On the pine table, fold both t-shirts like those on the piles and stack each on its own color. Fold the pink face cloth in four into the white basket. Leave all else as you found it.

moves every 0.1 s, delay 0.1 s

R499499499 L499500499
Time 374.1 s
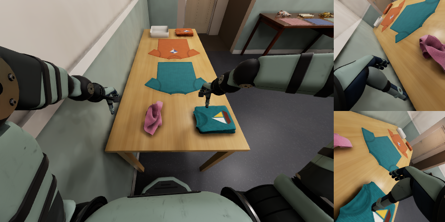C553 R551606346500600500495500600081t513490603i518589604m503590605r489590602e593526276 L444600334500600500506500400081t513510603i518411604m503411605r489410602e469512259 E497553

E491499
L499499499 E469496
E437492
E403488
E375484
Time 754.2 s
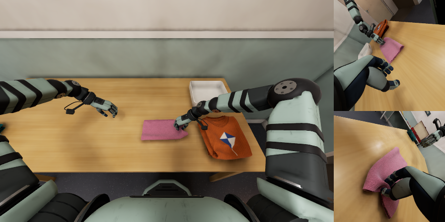C553 R525655333501600500400501496016t513526604i518555606m504554605r489550603e584555300 L426627338500600500400500501028t512481604i518440605m504441605r490440602e402543278 E500552

R501499499
R501497500
R501494501
R502490503
R502486503
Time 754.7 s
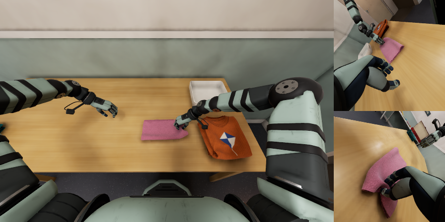C553 R526652334501600500400501496016t513526604i518555606m504554605r489549602e584554300 L426627338500600500400500501028t512481604i518440605m504441605r490440602e402543278 E500552

R502484504501500501500
R501485503
R501489503t499497501i500501500m500502501r500507500
R501492502t499493501i500504500m500505501r500509500
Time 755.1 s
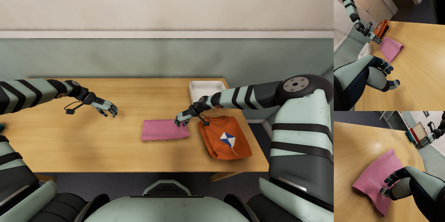C553 R526647335500600500400500497016t513526604i518555606m504554605r489550602e585551298 L426627338500600500400500501028t512481604i518440605m504441605r490440602e402543278 E500552

Rt500493500i500505499m500506500r500507499
Ri500504500m500504500r500506500
Ri500502500
hold
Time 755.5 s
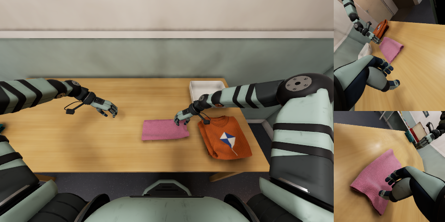C553 R526646336500600500400500496028t513519604i518560605m503560605r489559602e585550298 L426627338500600500400500501028t512481604i518440605m504441605r490440602e402543278 E500552

Rt500501500i500499500m500499500r501500500 L502499499t500499500i500501500m500501500r500501500
R501500500r500499500 L506500498t501497500
R501499501 L512501496t501490498i500505499m500503499
R501499502 L519501495500499500500t500499500i500501500m499500500
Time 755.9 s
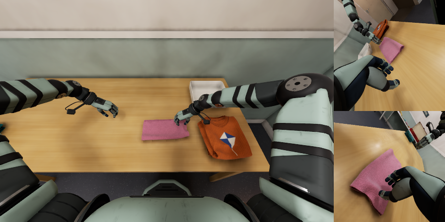C553 R526646336500600500400500496027t513520604i518559605m504559605r489559602e585550298 L428628337500600500400500501024t513478604i518441605m504442605r490441602e402543278 E500552

R502499503 L526502494t501493498i500504499m500502499
R502500504 L530503493t500505501i500498501m500499501
R502500505 L533504493500499500500
R501499504 L534504493
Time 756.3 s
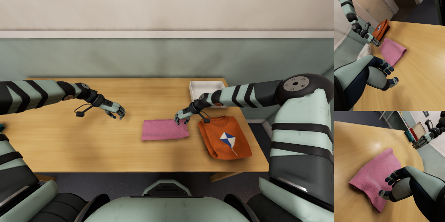C553 R527646338500600500400500496026t513520604i518559605m504559605r489559602e584551299 L442630335499600500400499499025t513479604i518442605m504442605r490441602e404542279 E500552

R501499504 L533504493
R501499504 L533503493
R501499503 L533503494500499499500
R501499503 L533504494
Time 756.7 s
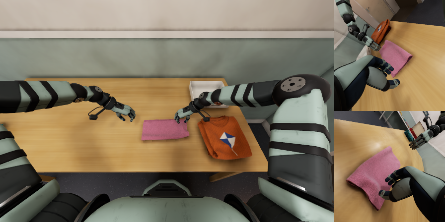C553 R527646340500600500400500496026t513520604i518559605m504559605r489559602e583552299 L454631333500600500400500498026t513480604i518441606m504442605r490441602e407541282 E500552

R501500503 L533504493
R501500503 L533504493501499500500e510503511
R501499502 L533504493e511504511
R501499502 L533504493
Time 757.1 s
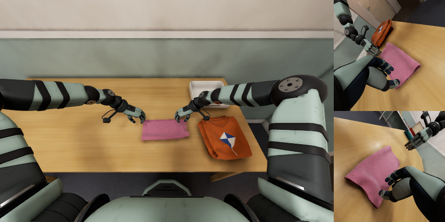C553 R527646342500600500400500496026t513520604i518559605m504559605r489559602e583552299 L469633330500600500400500497026t513480604i518441606m504442605r490441602e411541286 E500552

R501499502 L533504494
R501499501 L533504494
R501500501 L533504494500499500500
L534504494
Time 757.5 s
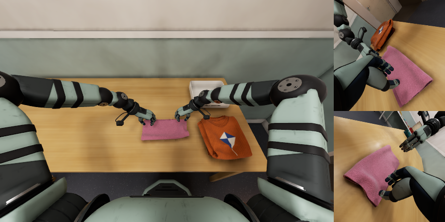C553 R527646342500600500400500496026t513520604i518559605m504559605r489559602e583552299 L481635329500600500400500496026t513480604i518441606m504442605r490441602e418542291 E500552

R501500500 L534503494
R501500501 L534503494500500499500
R501500501 L534503494
R501500500 L534504494
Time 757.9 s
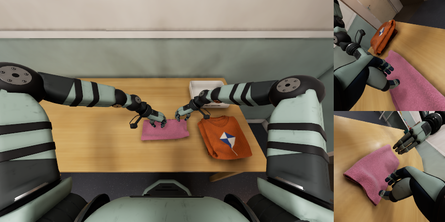C553 R528646343500600500400500496026t513520604i518559605m504559605r489559602e582553300 L495637327500600500400500496026t513480604i518441606m504442605r490441602e427543296 E500552

R501501500 L534504494
R501501500 L534504494e523508511
R501501500 L533504495e523509511
R500501500 L532505495e524509510
